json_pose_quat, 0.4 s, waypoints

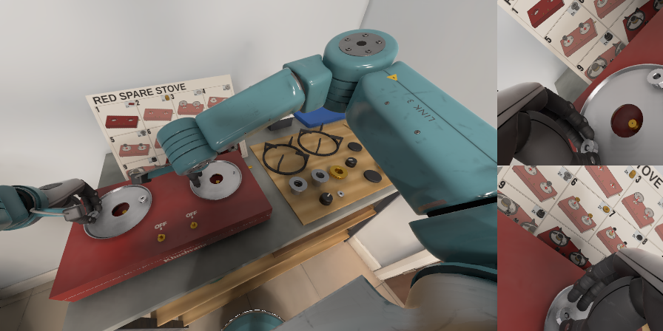R 505 -13 925, 3 4 -100, 99 -13 2, 21, tips 14 29 125, 23 65 125, 6 65 125. L 501 237 915, 3 7 -100, -100 1 -3, 15, tips 15 -31 124, 24 -61 126, 6 -61 125. Base. Head -23 46. Camera 179 -31 1276, 64 -27 -72, -39 -92 0
{"right": {"position": [0.505, -0.013, 0.925], "rotation": [0.007, -0.753, -0.658, -0.026], "gripper": 0.021, "thumb": [0.014, 0.029, 0.125], "index": [0.023, 0.065, 0.125], "middle": [0.006, 0.065, 0.125]}, "left": {"position": [0.501, 0.237, 0.915], "rotation": [0.036, -0.705, 0.708, 0.014], "gripper": 0.015, "thumb": [0.015, -0.031, 0.124], "index": [0.024, -0.061, 0.126], "middle": [0.006, -0.061, 0.125]}, "base": [0.000, 0.000, 0.000], "head": [-0.398, 0.799]}

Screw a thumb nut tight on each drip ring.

{"right": {"gripper": 0.020, "thumb": [0.015, 0.029, 0.125], "middle": [0.006, 0.064, 0.126]}, "left": {"position": [0.502, 0.237, 0.914], "rotation": [0.029, -0.700, 0.713, 0.008], "gripper": 0.000, "thumb": [0.017, -0.051, 0.117], "index": [0.022, -0.051, 0.123], "middle": [0.006, -0.052, 0.121]}, "head": [-0.396, 0.800]}
